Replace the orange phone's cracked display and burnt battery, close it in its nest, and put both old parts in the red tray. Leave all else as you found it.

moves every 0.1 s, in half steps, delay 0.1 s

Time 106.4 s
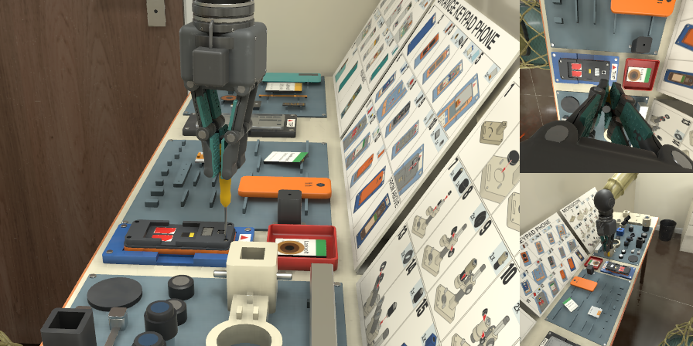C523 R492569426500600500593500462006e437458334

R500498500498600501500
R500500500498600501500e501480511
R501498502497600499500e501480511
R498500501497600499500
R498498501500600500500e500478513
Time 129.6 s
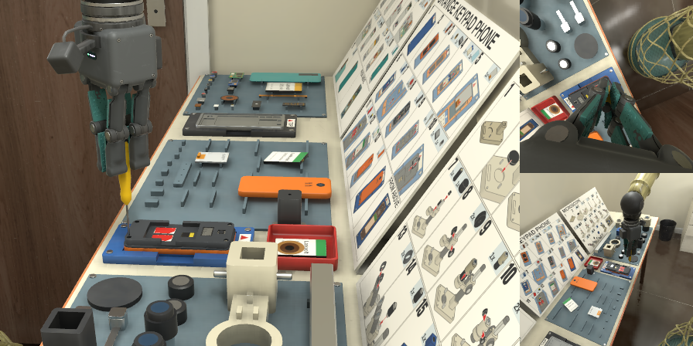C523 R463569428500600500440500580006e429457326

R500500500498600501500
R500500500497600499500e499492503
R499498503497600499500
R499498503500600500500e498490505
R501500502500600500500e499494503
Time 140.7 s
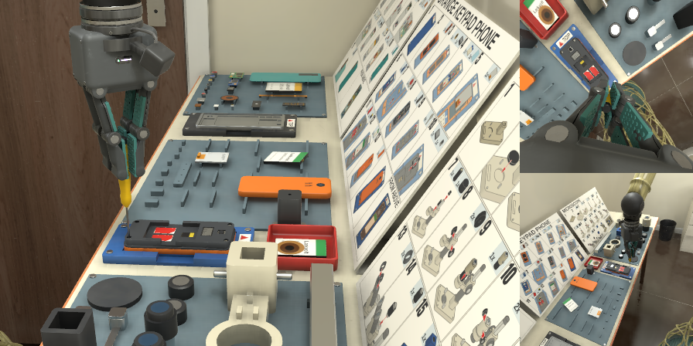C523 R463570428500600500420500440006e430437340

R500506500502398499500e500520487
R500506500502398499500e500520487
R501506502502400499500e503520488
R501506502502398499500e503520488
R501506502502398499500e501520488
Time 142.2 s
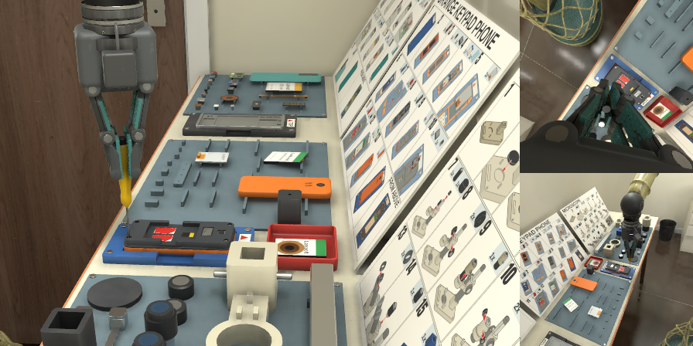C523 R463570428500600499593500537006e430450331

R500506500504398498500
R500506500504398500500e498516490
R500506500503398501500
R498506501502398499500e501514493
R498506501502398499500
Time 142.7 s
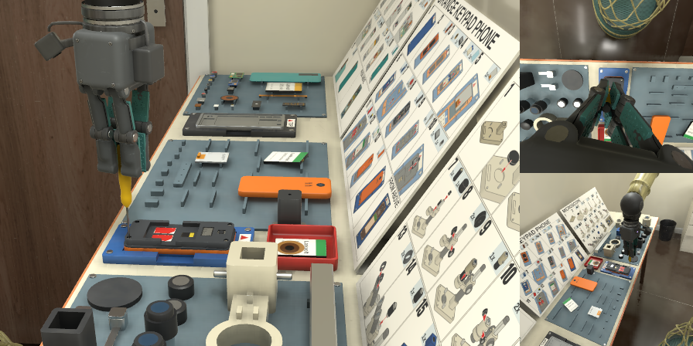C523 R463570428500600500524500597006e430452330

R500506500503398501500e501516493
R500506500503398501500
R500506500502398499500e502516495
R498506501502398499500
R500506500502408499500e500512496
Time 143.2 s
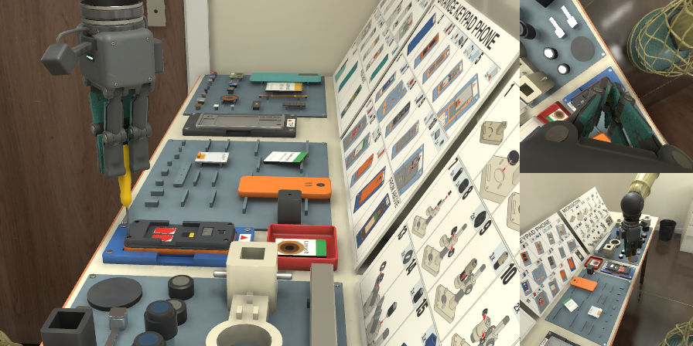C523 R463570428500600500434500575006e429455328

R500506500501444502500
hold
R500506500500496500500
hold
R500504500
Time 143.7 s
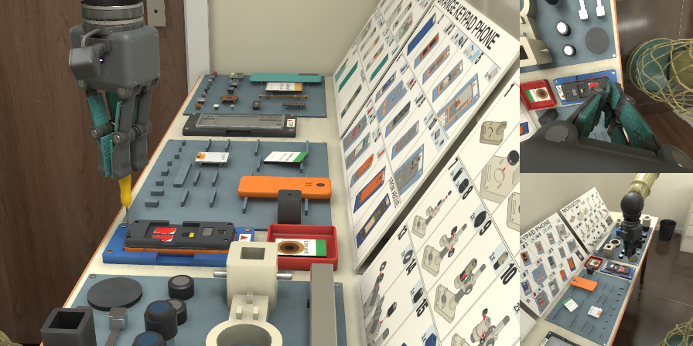C523 R463570428500600500413500549006e429456327

R500498500
R500494500500510500500
R499494503500546500500e498494501
R499496503498582501500e502494504
R501498502498598501500
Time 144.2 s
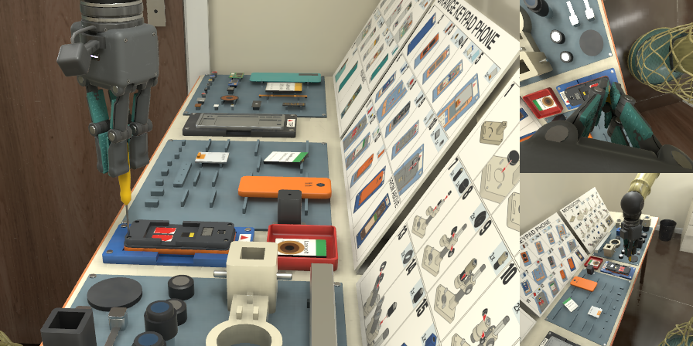C523 R463569428500600500427500569006e429455327

R501500502497600499500e500490504
R498500501497598499500
R498500501498598501500e500490504
R501498502498600501500
R501500502498600501500e503492505
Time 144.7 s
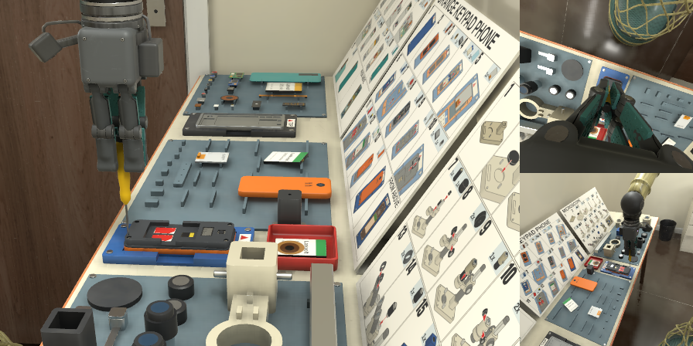C523 R463569428500600500513500599006e429452329

R500500500497600499500
R499500498497600499500e500490504
R500500500500600500500
R501500502500600500500e498490505
R501498502498600501500e502488508
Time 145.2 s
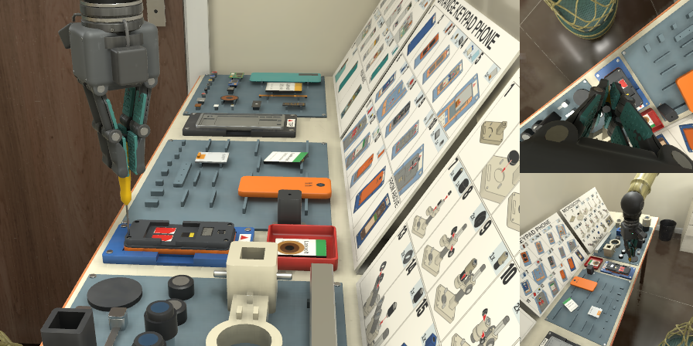C523 R463569428500600501589500546006e429449331

R500498500498600501500
R500500500498600501500e501486511
R499500503498600501500e502490508
R500500500498600501500
R500500500497600499500e501484511
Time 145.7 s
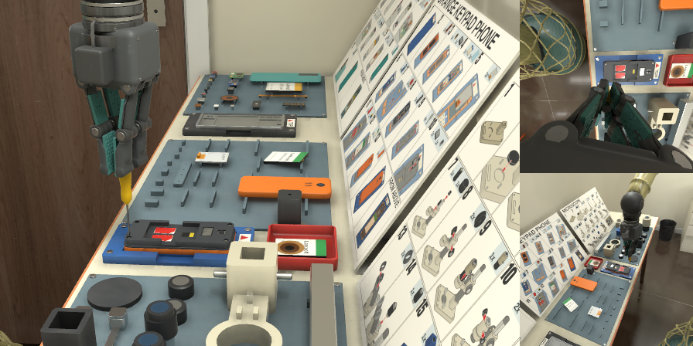C523 R463569428500600500589500454006e429446333

R498498501497600499500
R498498501498600501500e501484511
R501500502498600501500
R500500500498600501500e501484513
R500498500500600500500
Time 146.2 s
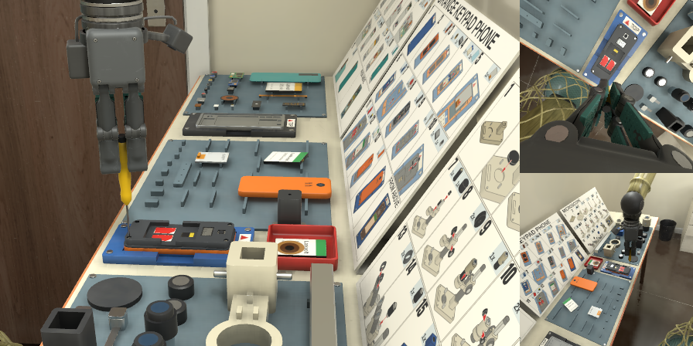C523 R463569428500600500514500401006e430441337

R498500501500600500500e500482513
R498500501498600501500e500482515
R501498502498600501500e501482517
R501498502497600499500e500478520
R498500501497600499500
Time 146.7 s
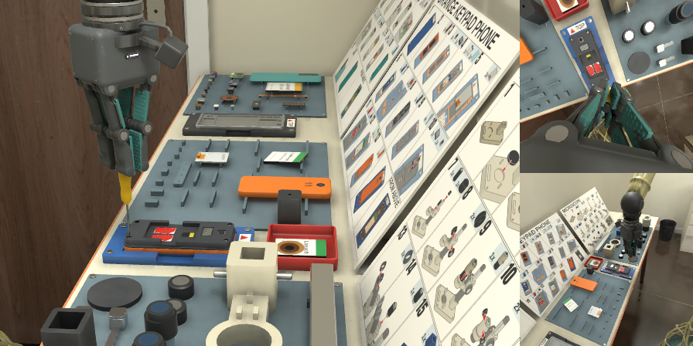C523 R463569428500600500427500432006e430436341

R498500501498602501500e499476522
R500498500500588500500
R500502500500548500500
R500504500
R500506500e506508499
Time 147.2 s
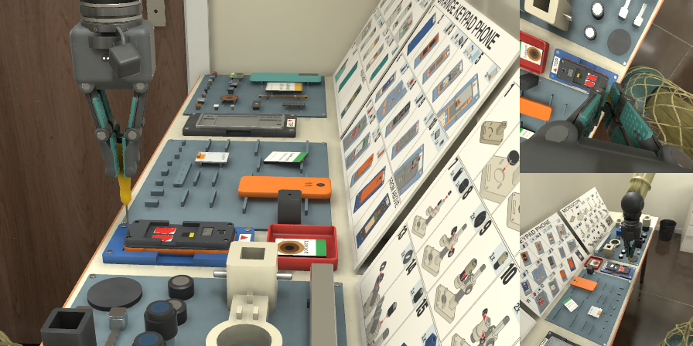C523 R463569428500600500400500495006e430430347

R500508500500500500500e505508497
Re504504500
hold
hold
hold
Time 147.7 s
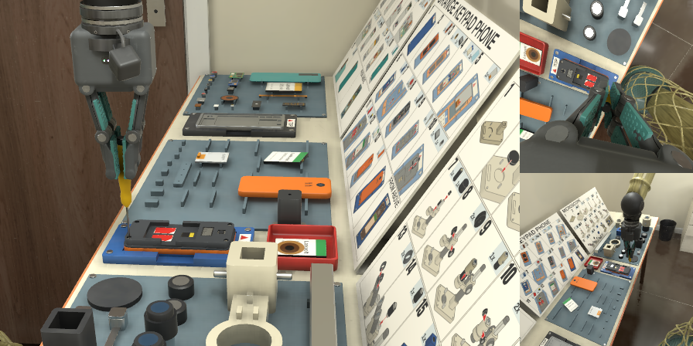C523 R463570428500600500400500495006e430431346

R500506500500458500500e502514490
R500506500502414499500
R500506500502400499500e502528475
R500506500502398499500
R500506500502398499500e502526479
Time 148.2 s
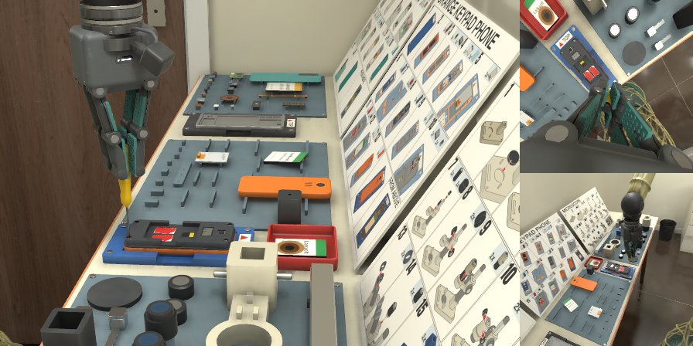C523 R463570428500600500420500440006e430434343

R501506502500398500500e503528479
R501506502502398499500
R502506499503398501500e501524482
R500506500502398499500
R500506500502400499500e500520487
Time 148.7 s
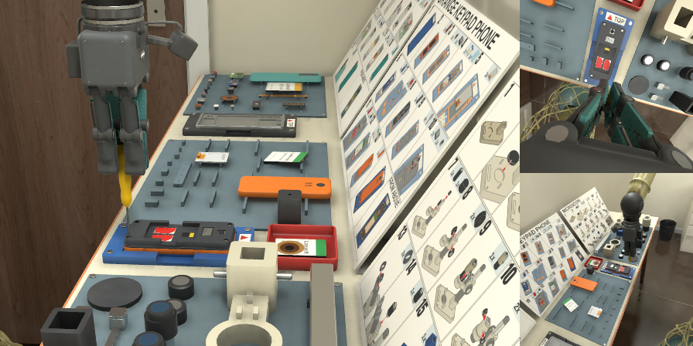C523 R463570428500600500503500400006e430440338

R501506502502398499500
R501506502502398499500e502520486
R500506500502398499500
R500506500502398499500e500522485
R500506500502398499500
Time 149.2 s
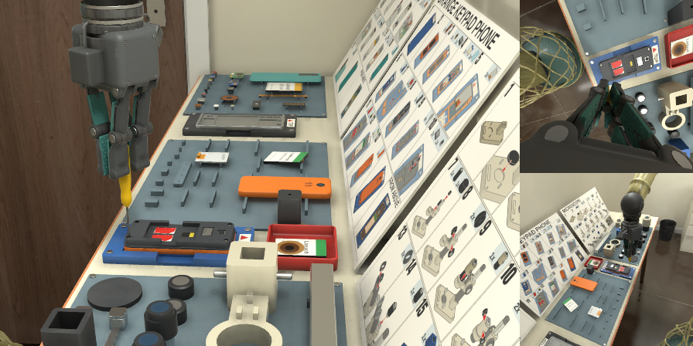C523 R463570428500600500583500445006e430444335

R501506502503398501500e501518488
R501506502503398501500
R500506500502398499500e501518488
R498506501504398498500
R500506500504398498500e499518489
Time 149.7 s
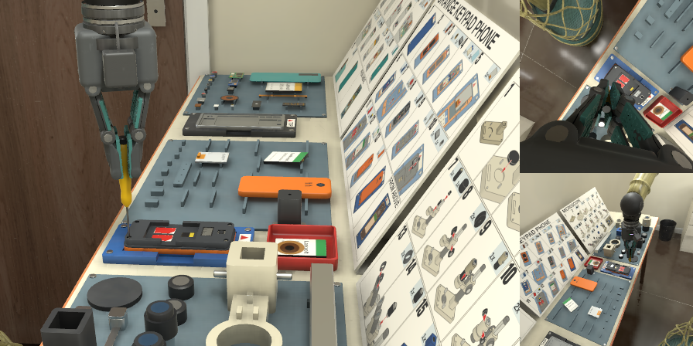C523 R463570428500600500593500537006e430448333

R501506502503398501500e501520488
R501506502503398501500
R499506503502398499500e500514491
R498506501504398498500
R500504500503398501500e499516489
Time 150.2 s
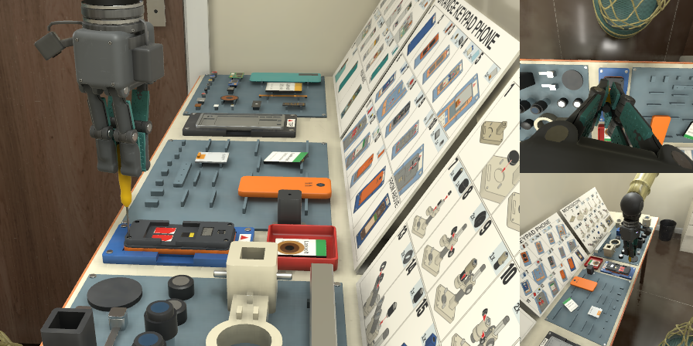C523 R463570428500600499524501597006e430451331

R500504500503398501500
R500504500502398499500e498514492
R500504500502398499500
R500504500503398501500e501514493
R500506500503408501500
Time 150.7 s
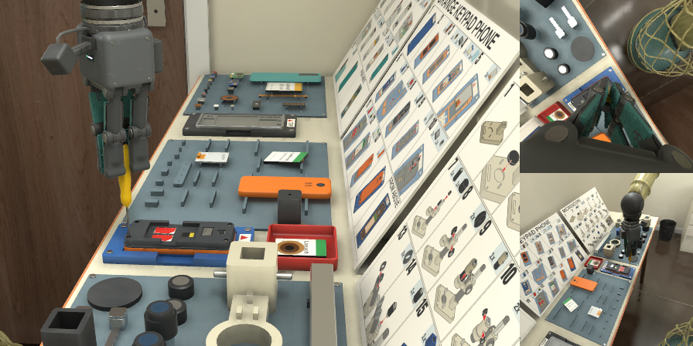C523 R463570428500600500434500575006e429453329

R498506501502444499500
hold
R501504502500496500500
hold
R500506500
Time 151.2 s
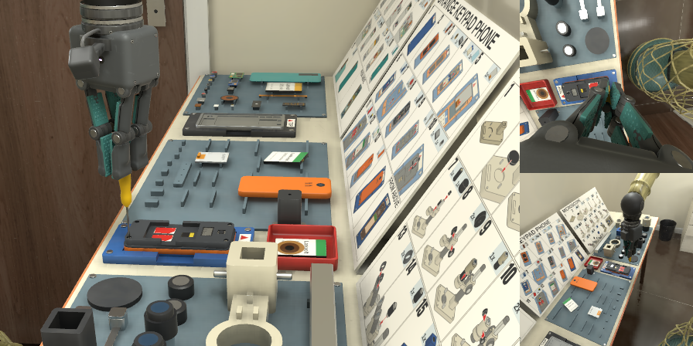C523 R463570428500600500413500549006e430454328

R498504501
R498500501
R501496502
R501496506
R500496509
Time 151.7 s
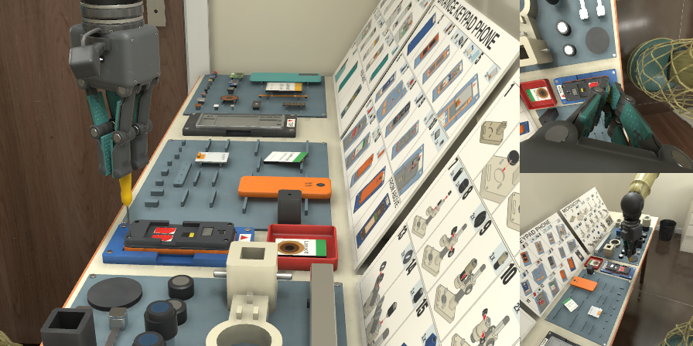C523 R463569428500600500413500549006e429454328

R499498512e508504507
R501498513500510500500e508502507
R502498508500546500500e506496508
R500498504498582501500e503490505
R499498503498598501500
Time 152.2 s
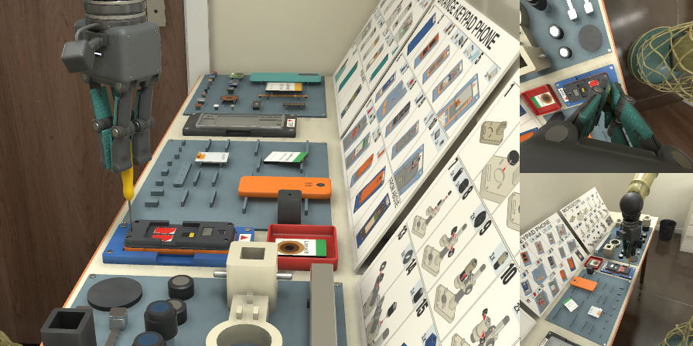C523 R463569430500600500427500568006e431453330

R501498502498600501500e501490506
R502498504498600501500
R500498504497598499500e502486510
R500498504497598499500
R500498504500600500500e500486509
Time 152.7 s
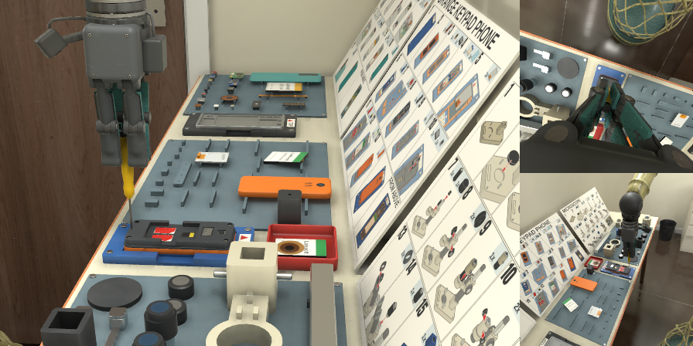C523 R463569431500600500513500599006e432450333

R500498504500600500500e500486509
R500498504498600501500e503486512
R501498506498600501500e505486515
R502498508497598499500e505482515
R501498506497600499500e504482518
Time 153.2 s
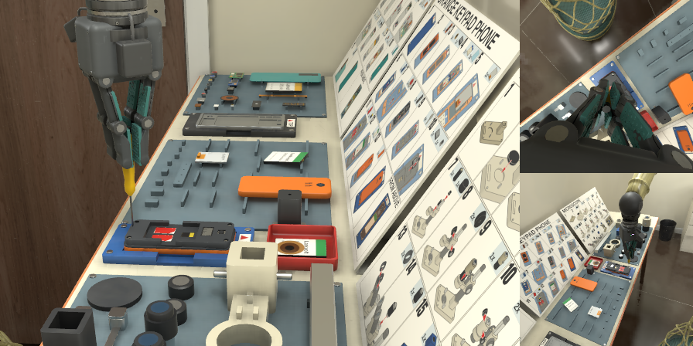C523 R464568432500600500588500547006e432446336

R500498504498600501500
R500500504498600501500e504482518
R501498506498600501500
R501500506500600500500e502478519
R501500506500598500500e504482518
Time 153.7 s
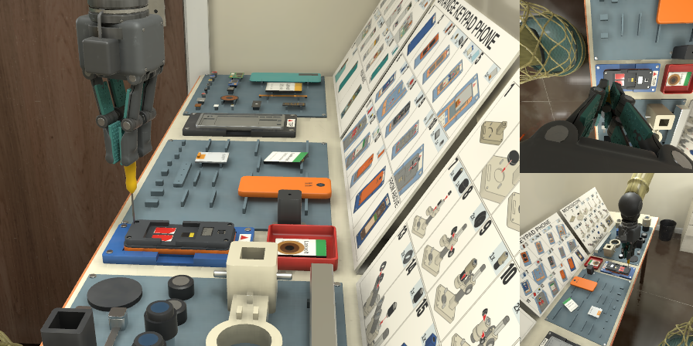C523 R464568434500600500589500455006e433440341

R501498506498598501500e503480521
R500498504498600501500e502478523
R501500506498600501500e503476525
R501500506498600501500e504474527
R500500504497600499500e502474528
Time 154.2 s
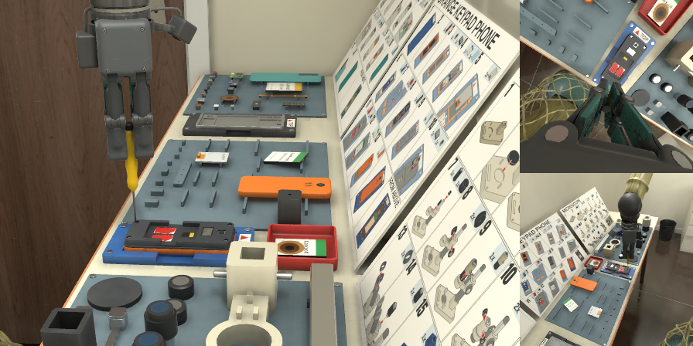C523 R464568435500600500515500401006e434434347

R500500504497602499500
R500500504500604500500e500470533
R500500504500604500500e499470531
R499500503498604501500e500468538
R498500501498604501500e498466543
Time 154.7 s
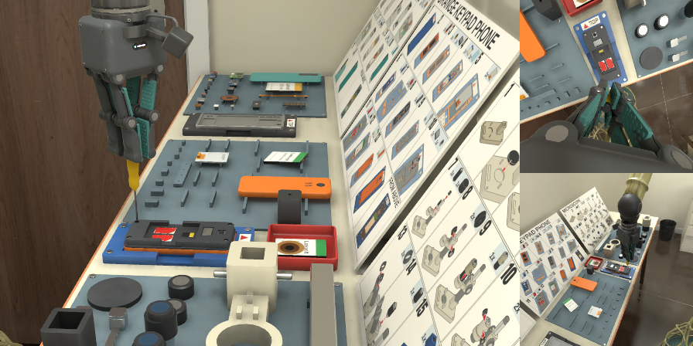C523 R464569436500600500426500433006e434426356

R499500503498602501500e498464547
R499500503500580500500e498472538
R501500502499538498500
R500500500
R500500500500500500500
